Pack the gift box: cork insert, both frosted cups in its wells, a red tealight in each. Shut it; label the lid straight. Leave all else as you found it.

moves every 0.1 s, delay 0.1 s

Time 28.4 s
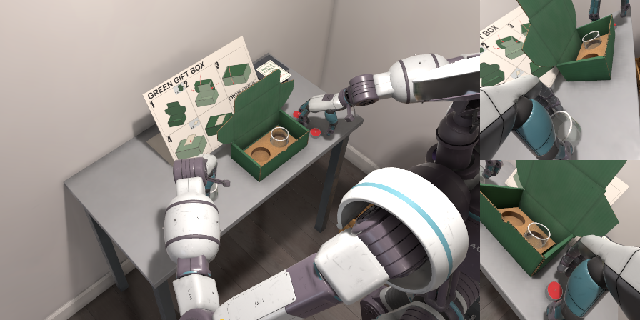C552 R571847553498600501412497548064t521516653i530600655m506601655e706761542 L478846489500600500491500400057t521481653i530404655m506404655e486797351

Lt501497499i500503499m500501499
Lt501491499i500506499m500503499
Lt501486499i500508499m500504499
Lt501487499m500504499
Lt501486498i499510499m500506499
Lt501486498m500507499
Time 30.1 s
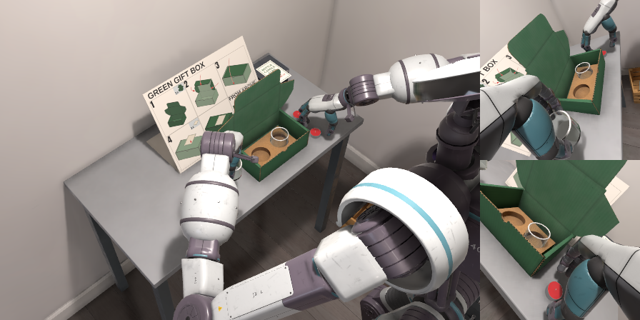C552 R571847553498600501412497548064t521516653i530600655m506601654e706761542 L503824499499600500487500401054t522480653i530406655m505406655e486799364

L542494546500503499500
L533496552500503500500
L527502553500503500500
L519516544t499485498
L513529531
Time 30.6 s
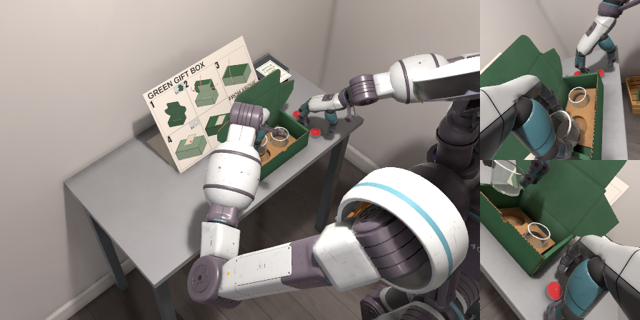C552 R571847553498600501412498548064t521516653i530600655m506601654e706761542 L519824521500600499482499402054t522480653i530406655m505406655e491803387

L506535515501501500500
L502529505
L498517499
L499507499
hold
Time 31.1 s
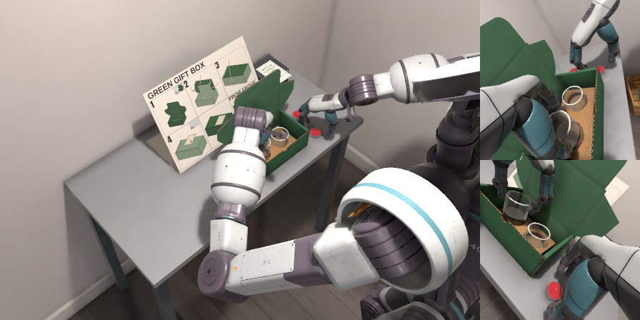C552 R571847553498600501412497548064t521516653i530600655m506601654e706761542 L521836527500600500481500402054t520480653i530406655m505406655e496807392

L500500500
hold
R499503500t500504500i500496500m500496500 L500504499
R499508500t500507500i500493500m500493500 L501514498500499501500
R499513500t500510500i500490500m500490500 L501520498
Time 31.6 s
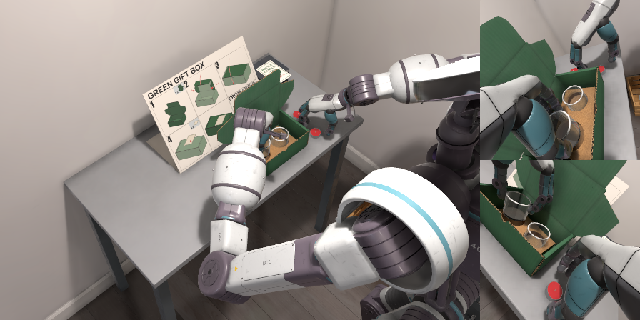C552 R571848553498600501412497548061t522517653i530598655m506599655e706761542 L521837527500600500481500402054t520480653i530406655m505406655e496807392

R500514501t500511500i500489500m500489500 L501520499t501486498m501506499
R500512501t500510500i500489500m500489500 L500513500
R500511501t500510500i500493500m500493500
R500508500t500504500i500495500m500495500
Rt500499500i500499500m500499500
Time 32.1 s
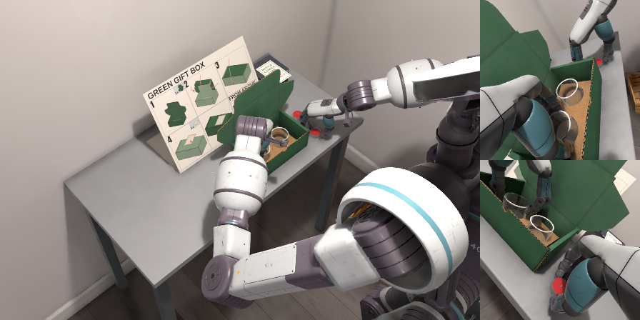C552 R570853553498600501412498548033t522531654i530584655m506584655e705764541 L521844526499600500482500402054t520480653i530406655m506406655e498809390

Rt500504499i500496499m500498499
Rt501509498i500493498m500497499
Rt501513497i500491497m500496498
R500504500501500501500t501512497i500492498
Rt501513497i500491498m500495499
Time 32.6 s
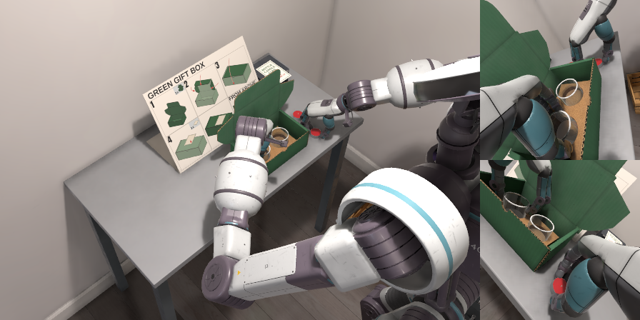C552 R571854553498600501412498547030t521532653i530582654m506583654e705764541 L521845526499600500482500402054t520480653i530406655m506406655e499810390

hold
hold
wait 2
Lt502485498
L500500502
hold
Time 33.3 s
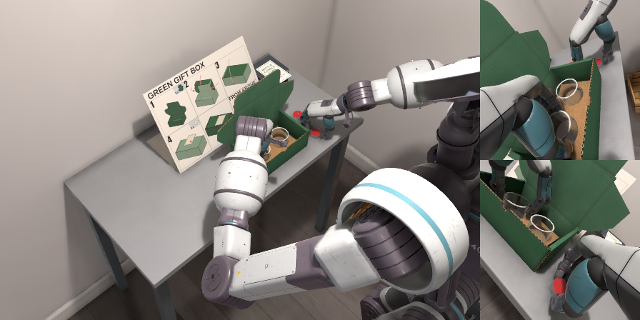C552 R571854553498600501412497547030t521531653i530582654m506582654e705764541 L521845526499600500482500402054t521480653i530406655m506406655e499810390

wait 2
Lt501492499i500505499m500503499
Rt502512498i499493499m500497499 Lt499500500i500501500m500501500
Rt502511498 L499499501500501500500t500501500i500499500m500499500
L499497500501502500500
L500489500502506501500t501500500i500499500m500498500
Rt502511498i500494498 L500480500503511501500t500501500i500499500
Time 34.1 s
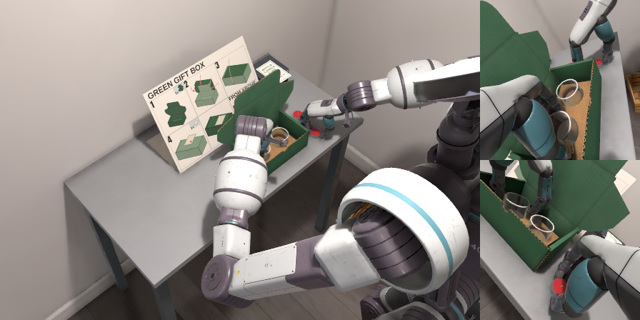C552 R570854553498600501412497547030t521531653i530582655m505582654e705764541 L521844526499600501480501402058t521483653i530405655m506405655e498809390

Rt502510498 L500467500504519502500t500505500i500494500m500494500
L500460499506524503500i500493500m500493500
L500456498507527504500t500502500i500495500m500495500
R500501500 L498459495507528504500
R500488500 L495464491507529503500
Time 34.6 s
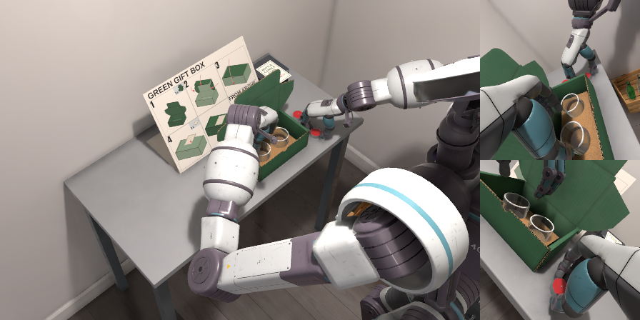C552 R570854553498600501412497547030t521531653i530582654m505582654e705764541 L521826526495599512446507416068t521487653i530398655m505398655e487798392

R500470500e505483504 L492469485506529503500
R499447500t501509498m501498499 L488474478506528503500
R495436497500498500500t501508499i499495499 L485478473507528503500
R481440487500493499500t501509498 L480484472506528503500
R464452479500487499500t501510498i500494498 L475486477506528503500
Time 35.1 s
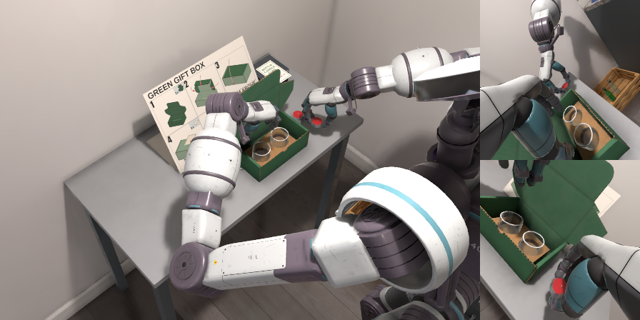C552 R570836553497600502412496547030t522531653i530582654m506582654e707756543 L517813519497597525415510449068t521486653i530398655m505398655e480790388

R449475472499482499500 L469487487506529503500
R441495468499479500500m500497499e446519516 L463490494506529504500
R437507466499477500500 L460489501506528504500
R437507466500477500500 L458489504506528504500
R438507465500478500500 L457488506506527504500
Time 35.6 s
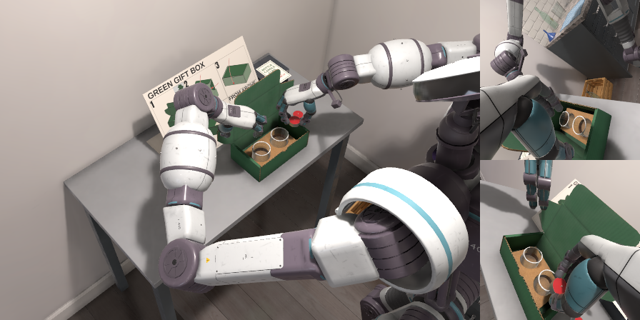C552 R542825538498600501401497514030t522531653i530582654m506582654e680764551 L500805513507593537400507502068t521486653i530398655m506398655e474781392

R443510467500480500500 L459491506506526504500
R458515476500485501500e455512501 L470499505504521504500
R476519487500491501500 L483506503503515503500
R492514496 L495507501501508502500
L500503500
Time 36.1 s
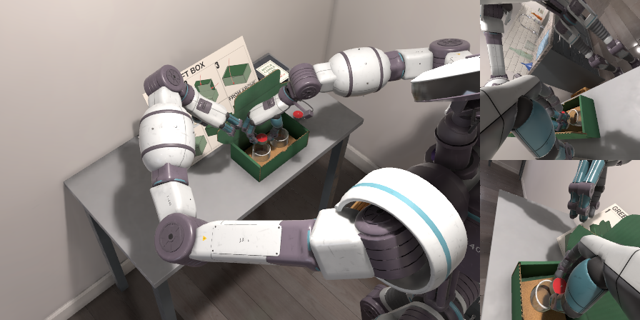C552 R521831526498600500401498488030t522531653i530582654m506582654e660769552 L486803515517590541407501536068t521486653i530398655m506398655e473775401

Rt501509498i499494499
Rt501507499i499496500m500498500
R500502500
Ri500495499
Rm500498499
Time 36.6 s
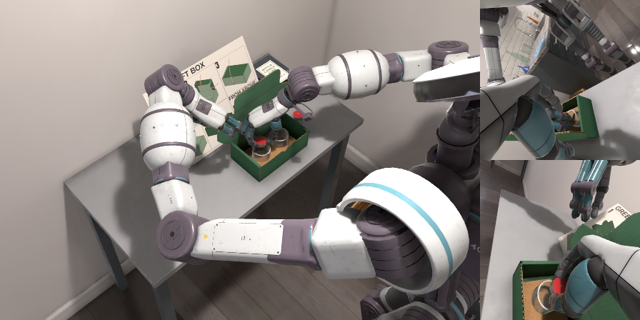C552 R521832525497600500401497487031t522531653i530583655m506582655e660770552 L486804515517590540408500539068t521486653i530398655m506398655e473775402

R500500500 L500500500
R500501500
hold
hold
hold
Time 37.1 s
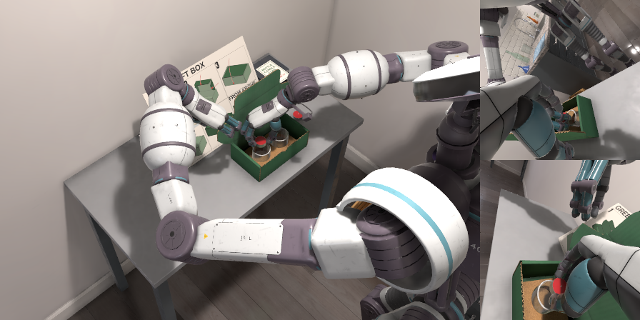C552 R521833525497600500401497487031t522531653i530582655m506582654e660770552 L486804515517590540408500539068t521486653i530398655m506398655e473775402

hold
R501506499 L500501500t500495500i500503500m500504500
R502513499 Lt500492500i500507500m500508500
R502516499 L500502500t500489500i500510500m500510500
R501513500 L500501501t500496500i500505500m500506500
R500508500 L500501501t500497500i500505500m500504500
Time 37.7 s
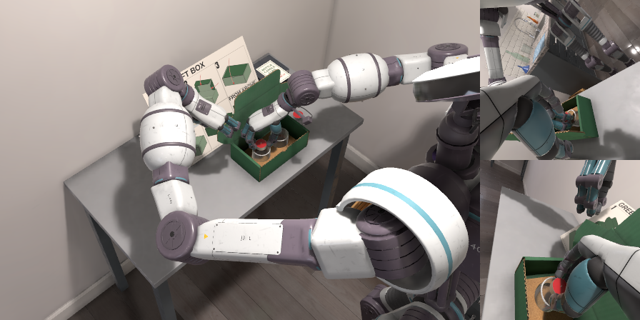C552 R521837525497600500401497487031t522531653i530582655m506582654e660772551 L486805515517590540408500539051t521478653i530406655m506407655e473775402

Lt500502500i500501500
L501501500t500497499i500503499m500502499
Lt500499500i500501500
hold
Lt500496500i500503500m500501500
Rt500509498i499494498m500497499 Lt500499500i500501500m500500501
Rt500510498i499493498 Lt500499500
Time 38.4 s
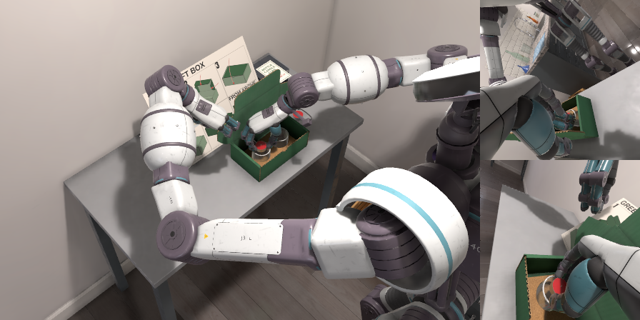C552 R521839525497600500401497487031t522531653i530582655m506582654e660773551 L486805515517590540408500539045t521475653i530410655m506410654e473775402

Li500499500m500499500
Li500499500
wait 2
R500500500t500505499i500497499m500499499
Rt500499500i500499500m500499500
R500499500499501500500i500501500m500501500
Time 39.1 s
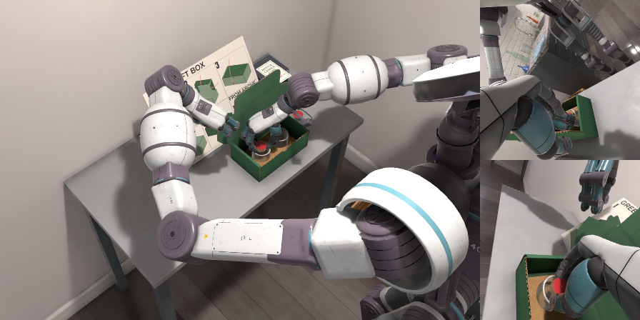C552 R521839525497600500401497487031t521531653i529583654m505582654e660773551 L486805515517590540408500539044t521474653i530410655m506409654e473775402

Rt500499500
R500498500500500500500i500501500m500502500
Rt500499500i500501500m500502500
R500498501t500495500i500506500m500506500
R501497501t500491500i500510500m500509500 L500500500
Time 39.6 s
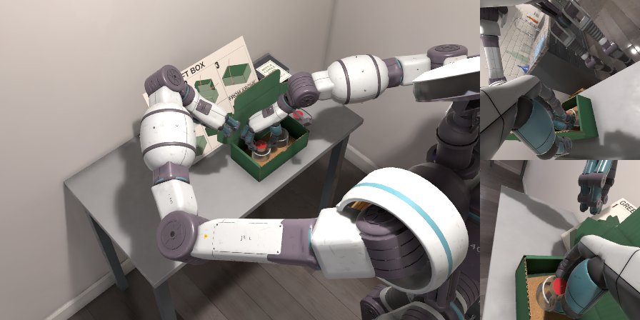C552 R522838525497600500401497488037t521528653i529585655m505586654e660772551 L486805515517590540408500539044t521474653i530410655m506409654e473775402

R501487501t500489500i500512500m500511500
R505477503500502500500t500489500i500511500m500511500
R519472514499507501500t500494500
R536477527498513501500e542481503
R549489537498517501500e555481499
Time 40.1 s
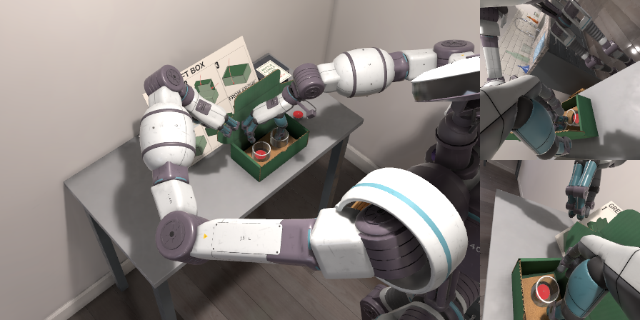C552 R526829529497600499400497494063t521516653i529600655m505599654e664769552 L485805515517590540408500539044t521474653i530410655m506409654e473775402

R553498540498519501500e558483494 L502499500500500501500
R555506540497520500500e557485490 L501500500
R554505541497521501500e554482489
R554506541498521501500
R553505541498521501500
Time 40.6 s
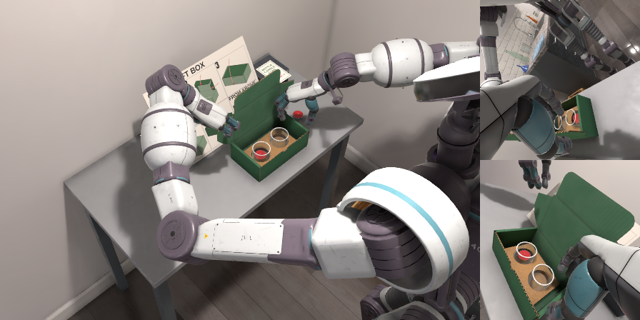C552 R556829551494600496405495532063t521516653i529600655m505600654e698758547 L486805515516590540408500539044t521474653i530410655m506409654e473775402

R554505541498521500500
R551505541498521500500
R537506538498524501500
R516506534498526501500
R481506524498525501500e476523506
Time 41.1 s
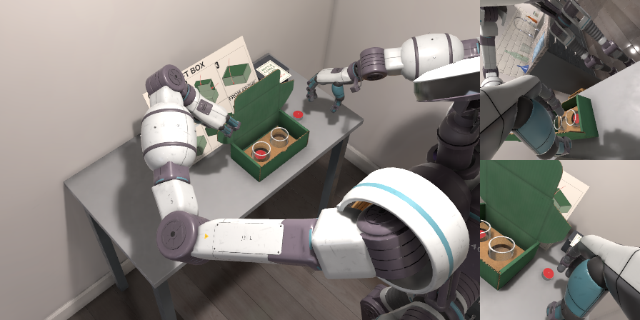C552 R576831569491599495423496563064t521516653i529600655m505600654e713751542 L486805515516590541408499539044t521474653i530410655m506409654e473775402

R454509515498523500500e452539511
R445519506499518500500
R454528503500514500500
R473534499500508500500
R488529498
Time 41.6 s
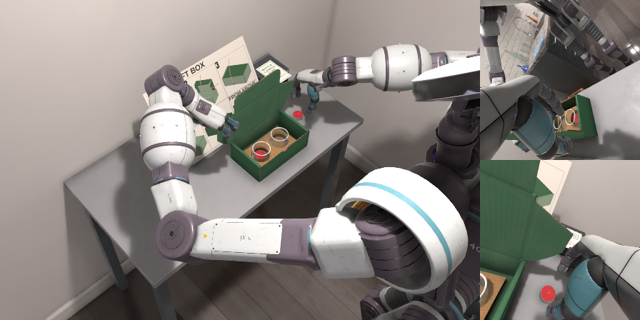C552 R556842575488599495448499586064t521516653i529600655m505600654e691770544 L485805515517590540408500539044t521474653i530410655m506409654e473775402

R498517499
hold
hold
hold
hold
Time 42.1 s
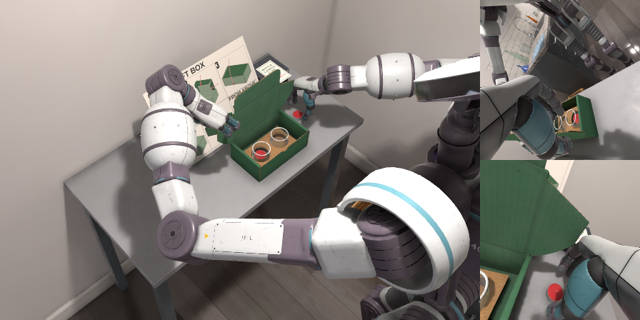C552 R556846574488599496448498586064t521516653i529600655m505600654e690773544 L486805515516590540408499539044t521474653i530410655m506409654e473775402

hold
R499499500
hold
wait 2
R501506500t500504500i500498500m500498500
R502512500t500508500i500495500m500495500
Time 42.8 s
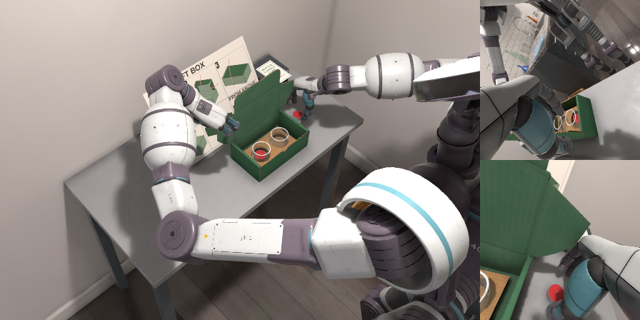C552 R556846574488599496448498586064t521516653i529600655m505600654e690773544 L486805515516590540408499539044t521474653i530410655m506409654e473775402

R502516499t500510500i500492500m500492500
R501514500501500500500t500511500i500490500m500490500
R500512501t500510500i500489500m500489500e498503500
R500511500t500509500i500489500m500489500
R500507500t500499500i500499500m500499500
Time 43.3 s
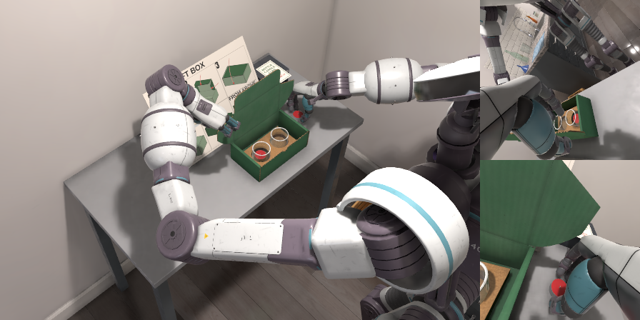C552 R556853574488599496448497586039t521529653i529589655m505589654e690775543 L486805515516590540408499539044t521474653i530410655m506409654e473775402

Rt500503499i500497499m501500500
Rt501508498i500496498m501499499
Ri500494498
Rt501508498i500494499m500497499
hold
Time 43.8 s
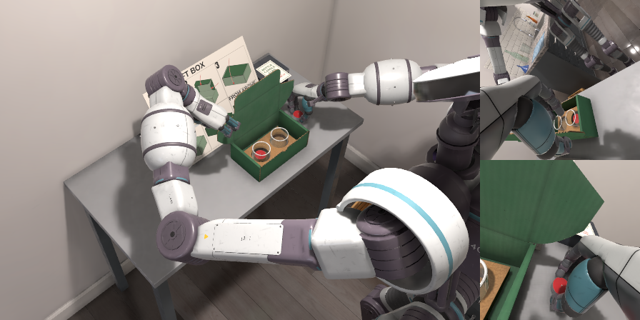C552 R556854574488599496448497586031t521532653i529584654m506585654e689775543 L486805515516590540408499539044t521474653i530410655m506409654e473775402

hold
R502487500500499500500t501508499
R508473500500497500500
R525466500500488500500
R543471497500479500500
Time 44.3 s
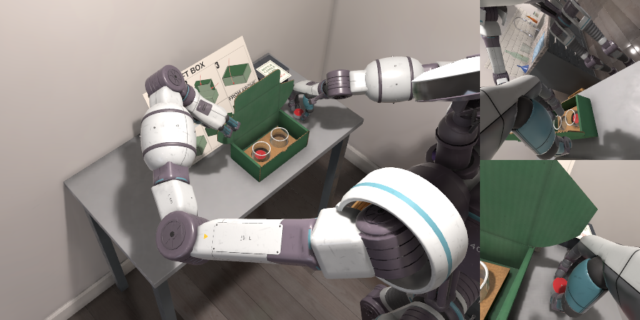C552 R558847574488599496446497584031t522533653i530584654m506584654e695769544 L486805515516590540408499539044t521474653i530410655m506409654e473775402

R551478496500473500500t501509498i500494499m500496500
R545483494499471500500
R529486491498471500500
R510485487498471500500
R489483481499471500500
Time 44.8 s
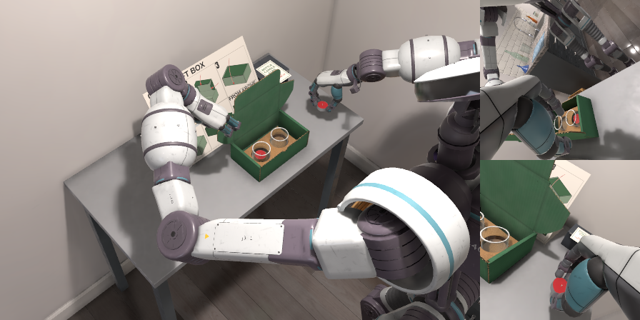C552 R578837571492599492414497550030t522533653i530584654m506584654e713749543 L486805515516590540408499539044t521474653i530410655m506409654e473775402

R475482477499471500500e481498511
R464482473499470500500e469506515
R458481472499470500500
R455483470499470500500
R453481470499471500500
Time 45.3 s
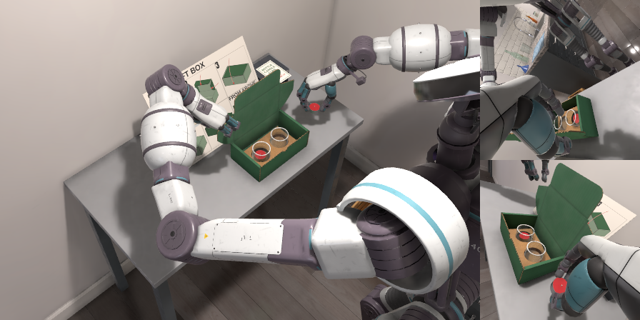C552 R566830560497599489400497507030t522533653i530584654m506584655e702750548 L486805515516590540408499539044t521474653i530410655m506409654e473775402

R452481469499471499500
R453484468499471499500e439514513
R457499471500474500500e441516509
R463515476500479500500e448518504
R478529485500487499500
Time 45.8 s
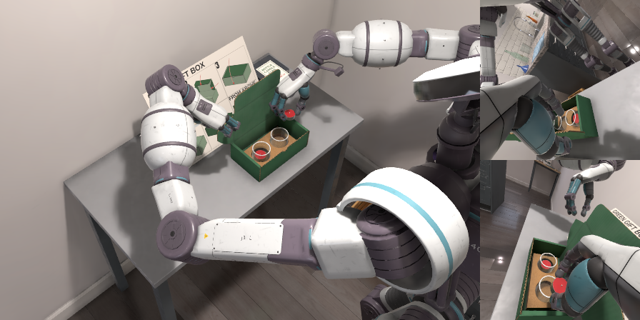C552 R541823544503599489411497455030t522533653i530584654m506584655e670761554 L486805515516590541408499539044t521474653i530410655m506409654e473775402

R491526495
R500517500
hold
hold
hold
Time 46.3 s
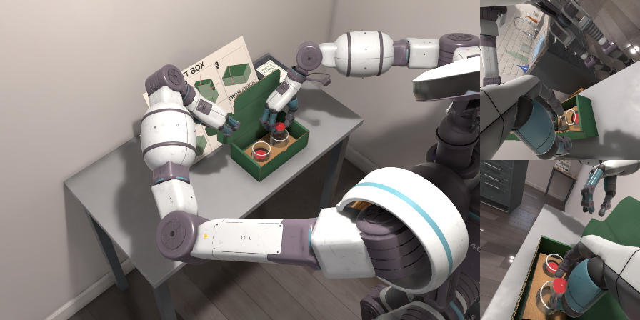C552 R538832541504599489415498448030t522533653i530584654m506584655e666765554 L486805515516590540408499539044t521474653i530410655m506409654e473775402

L499501500
R500504501499500500500
R501511501
R501516500
R501516500
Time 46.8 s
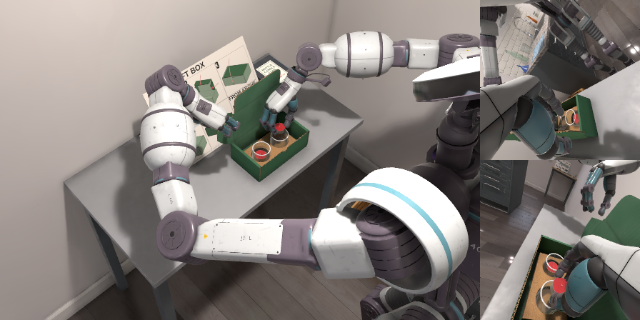C552 R538834541504599488415497448030t522533653i530584654m506584655e666765553 L486805515516590540408499539044t521474653i530410655m506409654e473775402

R500511500
hold
hold
hold
R500500500500499500500t500506499i500495499m500497499
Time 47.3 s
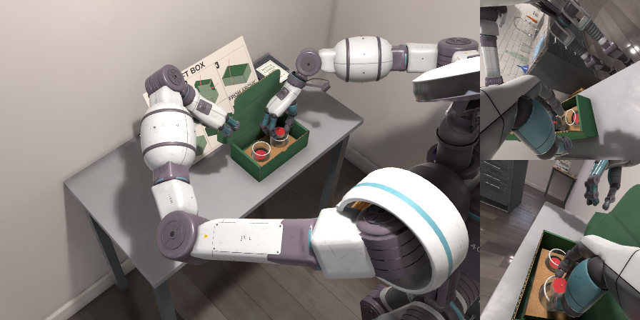C552 R538839541504599488415497448030t522533653i530584654m506583654e666767552 L486805515516590540408499539044t521474653i530410655m506409654e473775402

Rt500502500i500498500m500499500
R500499500t500499500i500501500m500501500
R500498500500499501500
R500498500i500501500m500501500
R500499500t500499500i500501500m500501500
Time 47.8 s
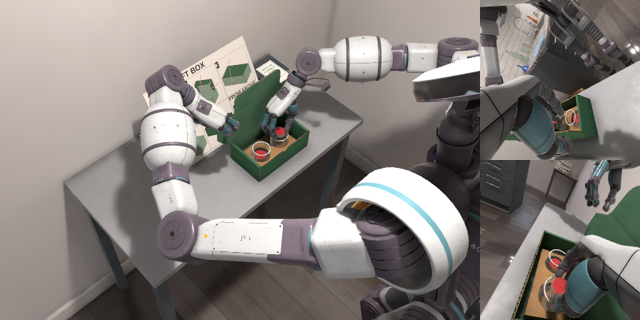C552 R538838541504599488415497447033t522531653i530585654m506585655e666767552 L486805515516590540408499539044t521474653i530410655m506409654e473775402

R500499500t500497500i500503500m500503500
R500496500500499500500t500494500i500506500m500506500
R501487499501494502500t500495500i500505500
R504476499502489504500t500497500m500503500e503489504
R515466497503482506500
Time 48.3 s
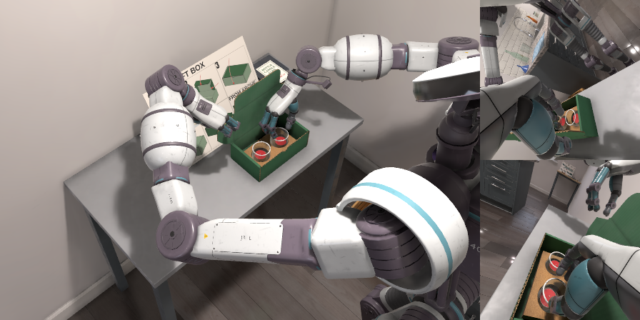C552 R538833541501599490420495440044t522526653i530591655m506591655e666766553 L486805515516590540408500539044t521474653i530410655m506409654e473775402

R529461495504477508500
R542464493504474509500
R548470495503473509500
R543475502503472509500
R531478512503472509500e513487501
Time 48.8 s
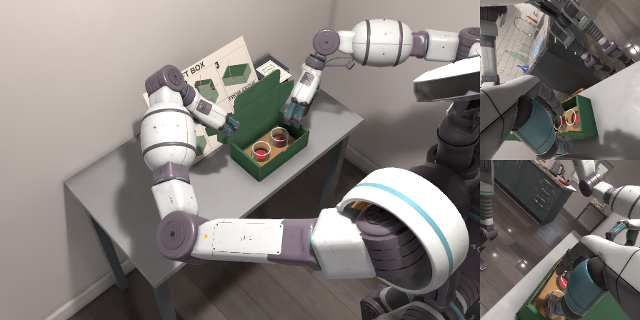C552 R555817539490599495450490414044t522526653i530591655m506591655e678759553 L486805515516590541408499539044t521474653i530410655m506409654e473775402

R515480525504472508500
R501480537504472508500
R489482547504472508500
R482483554504472508500
R479482556504473508500e446492510
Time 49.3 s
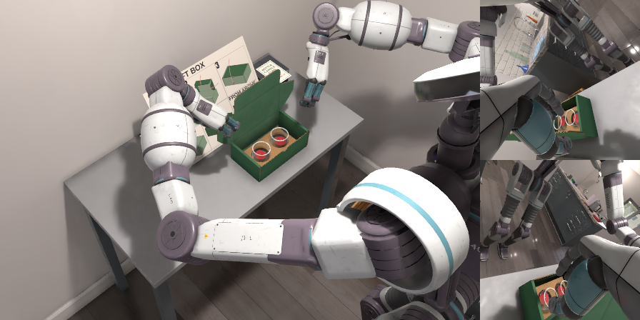C552 R557806558474596492502493400044t522526653i530591655m506591655e670756556 L486805515516590540408499539044t521474653i530410655m506409654e473775402

R480483553505475507500e448488509
R485493539505480506500e460491506
R491504523504486504500
R497507510503492502500
hold
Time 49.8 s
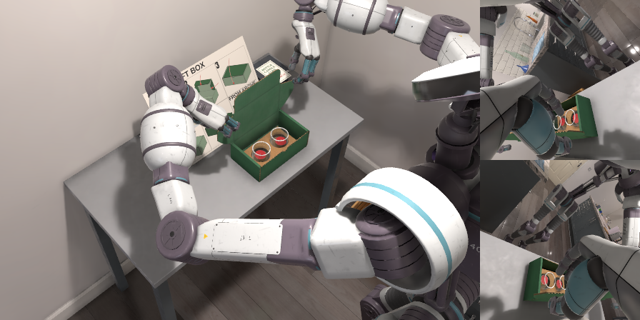C552 R550804575467594487534499406044t522526653i530591655m506591655e653753558 L486805515516590540408500539044t521474653i530410655m506409654e473775402

hold
hold
hold
R498503500500501499500t500504500i500497500m500496500 L499502502t500496500i500503500m500503500
R496505499t500505500i500495500m500495500 L500504504500499500500t500495500i500505500m500505500
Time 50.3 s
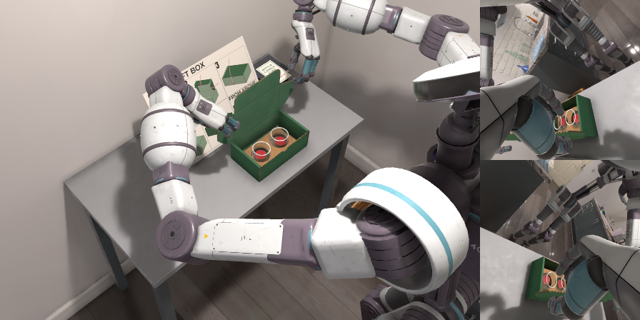C552 R550804575467594488534500406044t522526653i530591655m506590655e653753558 L486805515516590540408499539044t521474653i530410655m506409654e473775402

R495509499i500495500m500495500 L501508506t500495500
R494512498500500499500t500504500i500495500m500495500 L502511508500499499500t500496500i500505500m500505500
R494515498t500503500i500495500m500495500 L502513508t500496500i500505500m500505500
R494517498t500503500i500495500m500495500 L502515508t500496500i500505500m500505500
R495516499t500503500i500495500m500495500 L502515507t500496500i500505500m500505500
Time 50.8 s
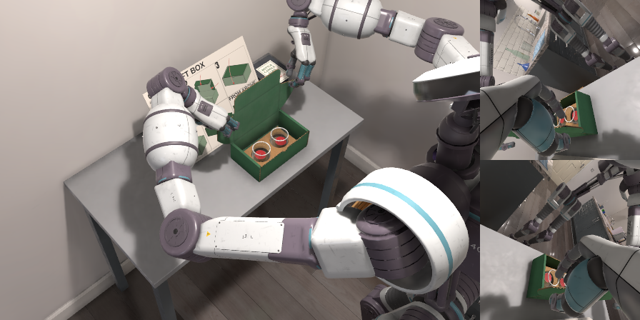C552 R547809574469594488533499406030t522532653i530583655m506582655e650755558 L486810519517590540407501538029t522467653i530418655m506417654e475776404

R495515498t499504500i500495500m500495500 L503514506t500496500i500505500m500505500
R496510498i500495500m500495500 L502510505t500496500i500505500m500505500
R497507499t500504500i500495500m500494500 L501507503t500496500i500505500m500499500
R499504500t500504500i500495500m500494500 L501504502t499496500i500505500m500498500
R500502499500501500500t500504500i500495500m500498500 L501502500500499501500t499495500i500505500
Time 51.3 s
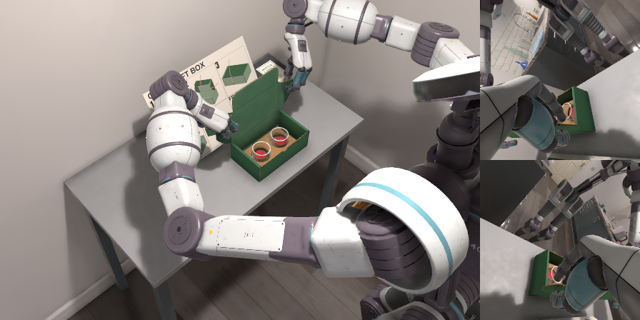C552 R545815573469594488533499406016t521538653i530574655m506574655e648758557 L487815521517590541407500538017t522461653i530426655m506421654e477778407

R502501498500504500500t500504500i500495500m500501500 L502501498500497501500t500495500i500505500
R503499497500509500500t500504500i500494500 L503499497500493500500t500495500i500505500
R505500493500515500500t500504500i500494500e526500500 L507500495500488500500t500495500i500506500e497506480
R506499489500522500500t500505500i500494500 L511499493500483500500t500495500i500505500
R508499485500528501500t500505498i500497498m500496498 L515499491500478500500t500499500i500502500
